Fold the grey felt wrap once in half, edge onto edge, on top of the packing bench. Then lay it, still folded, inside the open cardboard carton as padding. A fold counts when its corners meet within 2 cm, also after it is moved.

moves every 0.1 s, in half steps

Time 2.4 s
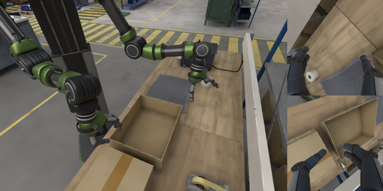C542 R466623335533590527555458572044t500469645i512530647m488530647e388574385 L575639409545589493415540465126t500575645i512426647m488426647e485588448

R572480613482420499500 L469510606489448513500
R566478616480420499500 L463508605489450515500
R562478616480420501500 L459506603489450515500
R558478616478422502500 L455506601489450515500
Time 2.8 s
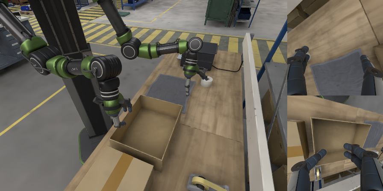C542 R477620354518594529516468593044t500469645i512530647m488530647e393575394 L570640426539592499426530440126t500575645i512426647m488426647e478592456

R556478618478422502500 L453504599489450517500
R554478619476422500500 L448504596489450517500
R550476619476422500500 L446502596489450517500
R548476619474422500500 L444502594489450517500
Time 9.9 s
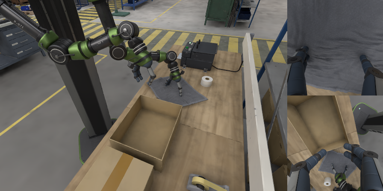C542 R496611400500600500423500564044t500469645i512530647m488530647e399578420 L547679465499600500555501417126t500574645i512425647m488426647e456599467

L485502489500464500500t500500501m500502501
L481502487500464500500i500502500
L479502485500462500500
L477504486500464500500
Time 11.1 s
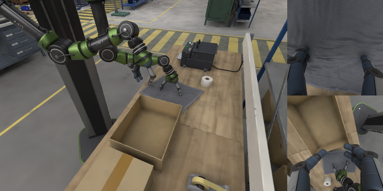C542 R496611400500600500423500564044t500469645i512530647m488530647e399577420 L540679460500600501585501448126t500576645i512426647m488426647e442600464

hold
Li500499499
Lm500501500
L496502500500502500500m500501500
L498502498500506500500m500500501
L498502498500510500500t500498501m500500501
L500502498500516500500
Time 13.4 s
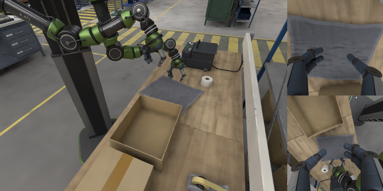C542 R510597424502600508424497565044t500469645i512530647m488530647e412564428 L551658472502600497577497436056t500537646i512464647m488465646e452600467

R537460568 L535466550t500480495i500516497m500515497
R532464560502500498500 L533470546500502498500t500498500i500501500m500501500
R526470550 L529476540t500487497i500511498m500510498
R519476543 L524480534t500505502i500497501m500496501
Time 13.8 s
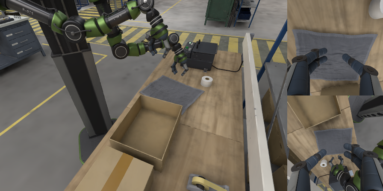C542 R517592434503600509424496565044t500469645i512530647m488530647e417556433 L557653480503600497576496435038t500527644i512472646m488473645e459598469

R512482529 L516486527500502500500m500497501
R505488518 L507492516t500507502
hold
hold
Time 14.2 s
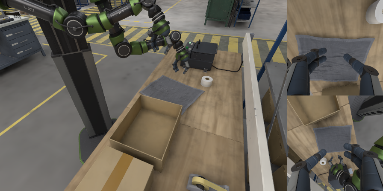C542 R519589438503600509424496564044t500469645i512530647m488530647e419553435 L560651483502600497575496434043t500531645i512470646m488470646e462598471

hold
hold
hold
R498500500
L498498500
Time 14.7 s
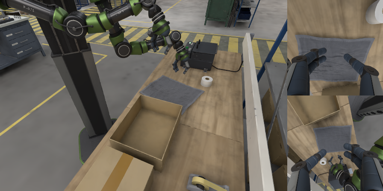C542 R519590438503600509424496564044t500469645i512530647m488530647e419553435 L560651483502600497575496434044t500531645i512470646m488470646e462598471

hold
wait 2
R496500500
R496504500
R496508500e502506502 Le504510502
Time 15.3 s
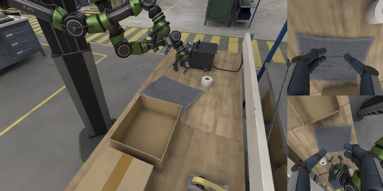C542 R519590438503600509424497564044t500469645i512530647m488530647e419553435 L560651483502600497575496434044t500531645i512470646m488470646e462598471

R496512502e502512502
R496518502e504518502 Le504522502
R496520502e504518502 L498496500e504524502
R496526500e502522502 Le506526502
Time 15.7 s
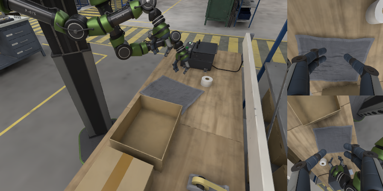C542 R519593438503600509424496564044t500469645i512530647m488530647e419556435 L560651483502600497575496434044t500531645i512470646m488470646e462601471

R496530500e502528502 Le506530502
R496534500e502532502 Le508534501
R496538502e502536502 Le508538503
R496542502e502538502 Le510542503
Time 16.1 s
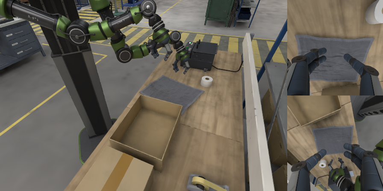C542 R519599438503600509424497564044t500469645i512530647m488530647e419562435 L560651483502600497575496434044t500531645i512470646m488470646e463606471

R496546502e502542502 Le510544503
R496548500e502544502 L498496502e512546503
R496550500e502546502 Le514548505
R496552500e502548502 Le514548505
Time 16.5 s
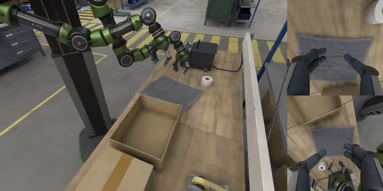C542 R519608438503600509424496564044t500469645i512530647m488530647e419570435 L560651483503600497575496434044t500531645i512470646m488470646e464614471

R496554500e502548502 Le516548505
R496556502e502548502 Le516548505
R496558502e502550502 Le518548505
R496558502e502550502 Le519548507
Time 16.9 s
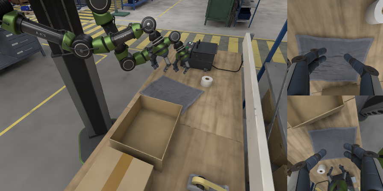C542 R519618438503600509424496564044t500469645i512530647m488530647e419578435 L560651483503600497575496434044t500531645i512470646m488470646e466622472

R496556500e502550502 Le521548507
R496554500e502550502 Le521546507
R496550500e502548502 Le522546506
R496550500e504548502 Le522546506
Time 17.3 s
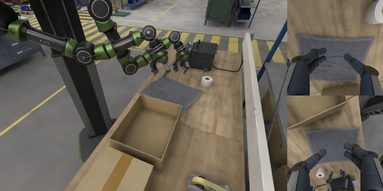C542 R519627438503600509424496564044t500469645i512530647m488530647e419588435 L560651483503600497575496434044t500531645i512470646m488470646e469630473

R498550500e504548502 Le525546508
R498552502e504550502 Le525546508
R498552502e504550502 Le527546508
R496550502e502550502 Le529544508
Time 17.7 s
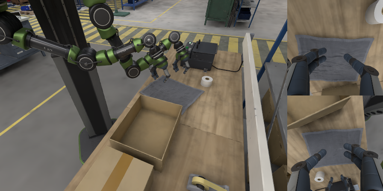C542 R519636438503600509424496564044t500469645i512530647m488530647e419596435 L560651483503600497575496434044t500531645i512470646m488470646e473638474

R496548500e502550502 Le527542508
R496546500e502548502 Le529542508
R496544500e504546502 Le529542508
R496540500e504542502 L496500500e527538508
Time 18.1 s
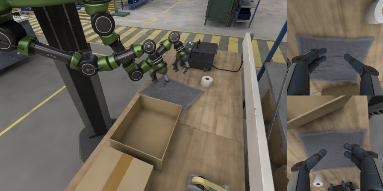C542 R519644438503600509424496564044t500469645i512530647m488530647e419605435 L560651483503600497575496434044t500531645i512470646m488470646e477645475

R496534502e504536502 Le524530506
R498530502e504528502 Le521524507
R498526502e502522502 Le516520505
R496522500e502518502 Le514516505
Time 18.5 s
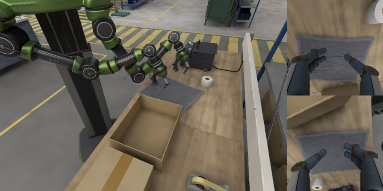C542 R519649438503600509424496564044t500469645i512530647m488530647e419611435 L560651483503600497575496434044t500531645i512470646m488470646e480650477

R496518500e502516502 L498500502e512514503
R496514500e502510502 Le510510503
hold
hold
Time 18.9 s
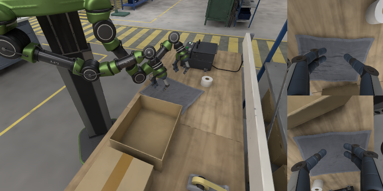C542 R519651438503600509424496564044t500469645i512530647m488530647e419614435 L560651483502600497575496434044t500531645i512470646m488470646e482652477

hold
R496502500 L496502500
R496514500 L496514500
R498528500 L496528500500500502500
R498544498 L494544500
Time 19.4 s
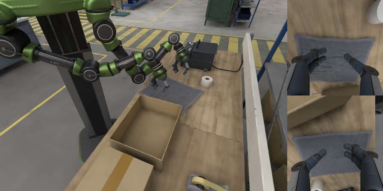C542 R519654438503600509424496564044t500469645i512530647m488530647e419615435 L560654483502600497575497434044t500531645i512470646m488470646e481652477

R498556498498498502500 L494554500502498504500
R498564498 L494562500
R498566498496498502500 L494566500502498504500
R498566498494500500500 L492568501
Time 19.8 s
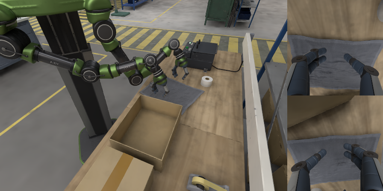C542 R519665437502600508423496564044t500469645i512530647m488530647e419616435 L559664483500600498576499435044t500531645i512470646m488470646e476655475

R498564500494500500500 L494564500504498502500
R498558500494500500500 L494558500
R498552500494500500500 L496550500504500502500
R498542500 L496544500
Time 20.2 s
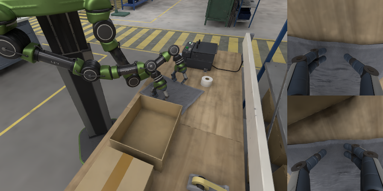C542 R519674437501600505423498564044t500469645i512530647m488530647e419615435 L558674483498600500576501435044t500531645i512470646m488470646e472656473

R496536500496500500500 L496536500
R496528500 L498528500
R496520502 L498522500
R496512502500500500500
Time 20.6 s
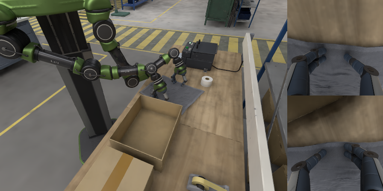C542 R519678437501600503423499564044t500469645i512530646m488530647e420614436 L558678483498600500576501435044t500531645i512470646m488470646e470657473

hold
Rt500500501
Li500500501
R496510500
Li500500501
Rt500505500i500496500m500495500 Lt500496500i500505500m500504500
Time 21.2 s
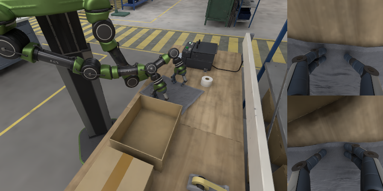C542 R519678437501600503423499564043t500469645i512530646m488530647e420613436 L558678483499600500576501435044t500531645i512470646m488470646e470657473

R496508500
Rt500505500i500495500 L498506500m500504500
Rt500505500i500496500m500495500 Lt500496500i500504500m500504500
Rt500505500i500496500m500495500 Lt500496500i500504500m500504500
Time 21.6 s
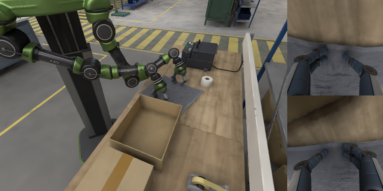C542 R520678437501600503423499564033t500474645i512525646m488524647e420613436 L559678483499600500576501435035t500527645i512475646m488474646e470657473

Ri500496500m500495500 Li500504500m500504500
Rt500504500i500496500m500495500 Lt500496500i500504500m500504500
Rt500504500i500496500m500495500 Li500504501m500504501
R494506500t500504500m500495500 Lt500496501i500504501m500504501
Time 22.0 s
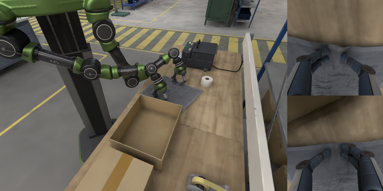C542 R520678437501600503423499564024t500479645i512521646m488519646e420613436 L558678483499600500576501435027t500523645i512479646m488478646e470657473

Rt500504501i500497501m500495500 Li500504501m500504501
Rt500504501i500497501m500495500 Lt500496500i500505500m500505500
Rt500504500i500497500m500495500 Lt500495500i500505500m500505500
Rt500505500i500496500m500495500 Lt500495500i500505500m500505500
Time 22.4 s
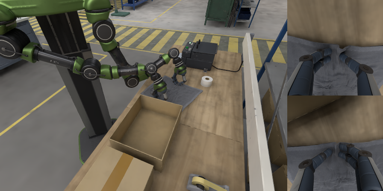C542 R520678437501600503423499564015t500484645i512517646m488514647e420613436 L558678483499600500576501435018t500519645i512484646m488483647e470657473

Rt500505500i500496500m500495500 Lt500496500i500505500m500505500
Ri500496500m500495500 Lt500496500i500504500m500505500
Rt500505500i500496501m500494500 Lt500496500i500504500m500505500
Rt500505500i500496500m500494499 Lt500496500i500504500m500505500
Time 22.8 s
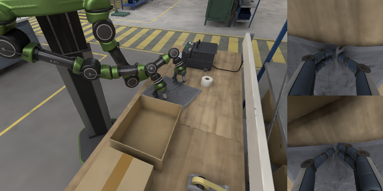C542 R520678437501600503423499564008t500487646i512514647m488511648e420613436 L558678483499600500576501435009t500514645i512489646m488488646e470657473

Rt500501500i500496500m500493499 Lt500496500i500504500m500505500
Rt500499500i500495500m500493499 Lt500496500i500504500m500505500
Ri500495500m500493499 Lt500496500i500504500m500505500
Ri500495500m500498499 Lt500495500i500504500m500505500
Ri500494500 Lt500501500i500505500m500506500
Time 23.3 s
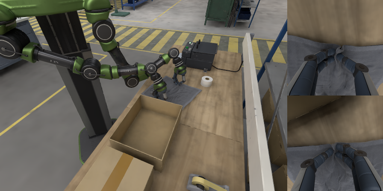C542 R519678437501600503423499564005t500486646i512510647m488508648e420613436 L558678483499600500576501435002t500511646i512492647m488492647e470657473

Ri500494500m500499499 L498508500i500505500m500501500
Ri500494499 Lt500500499i500506499m500501499
Rt500504499i500497499m500497499 Li500506499
Rt500510496i500493497m500492497 Lt500496499i500503499m500504499
Rt500515494i500489495m500488495 Lt500491496i500506497m500508497
Rt500516493i500487494m500487494 Lt500485494i500510495m500512495
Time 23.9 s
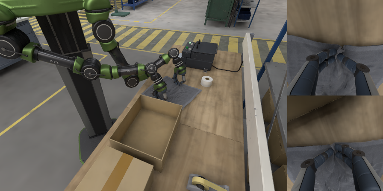C542 R519678437501600503423499564002t500487645i512507647m488507647e420613436 L558678483499600500576501435001t500513645i512495647m488494647e470657473

Ri500488494 Lt500484493i500511494m500513494
Li500511495
hold
Lm500511495
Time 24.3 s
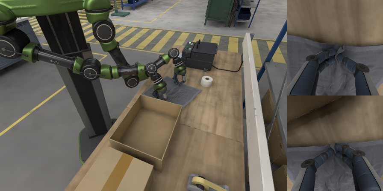C542 R520678437501600503423499564002t500488645i512507646m488507647e420613436 L558678483499600500576501435000t500512645i512496646m488495646e470657473

hold
L498504500
R494492500502500500500 L496492502500498500500
R490474503506500500500 L492474505500494498500
R486450505510500499500 L489450509500490494500
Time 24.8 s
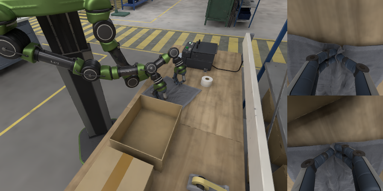C542 R519677437501600505423497564002t500488645i512507647m488507647e419615436 L558677483499600500577501436000t500512645i512496646m488495646e470657473

R483428509512498497500 L483428511501488492500
R473414516514498499500 L473412520501484490500
R464406525518498499500 L464404527503482490500
R454398535520498503500 L452396537503476490500
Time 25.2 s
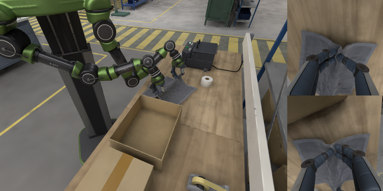C542 R515663440502599514423493563001t500488645i512507647m488507647e416620435 L554663486505600502582497443000t500512645i512496646m488495646e470657473

R445394542522496502500 L443394544503474488500
R439396546524496504500 L433398551503470488500
R435406549526494504500 L428406555505468488500
R431420551526494504500 L424420557505464488500
